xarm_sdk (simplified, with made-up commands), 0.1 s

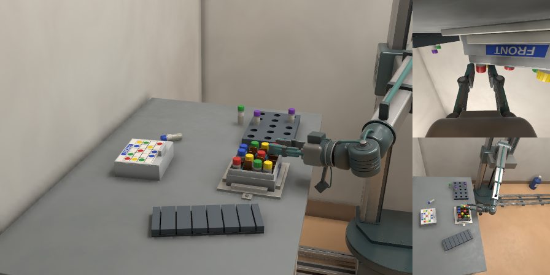R 675 -470 74, -37 -92 -14, 93 -38 1, 27. Base. Camera 1861 -372 635, -88 -22 -41, -24 97 0
arm.set_servo_cartesian([675.1, -470.2, 73.6, 175.8, 81.9, 63.8])
arm.set_gripper_position(240)
base.move(0.0, 0.0, 0.0)

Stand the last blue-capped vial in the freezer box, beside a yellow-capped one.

arm.set_servo_cartesian([675.2, -470.7, 86.7, 174.5, 81.7, 62.5])
base.move(0.0, -0.2, 0.0)
